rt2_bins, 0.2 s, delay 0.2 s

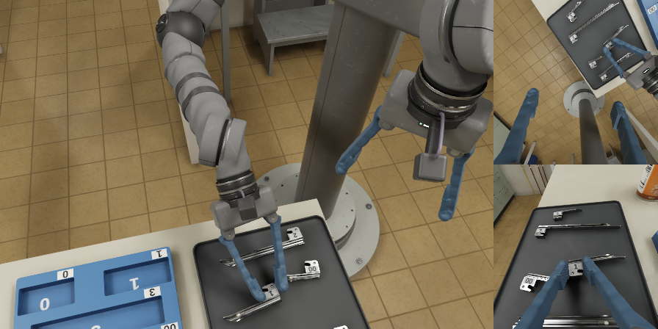R 594 174 29, 36 67 -64, 88 -47 0, 24. L 459 262 257, 0 0 -100, 15 -99 0, 124. Camera 830 295 731, -47 -35 -81, -61 79 2

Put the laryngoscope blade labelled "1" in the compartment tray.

0 143 98 142 132 133 118 227 128 128 128 128 128 128 0
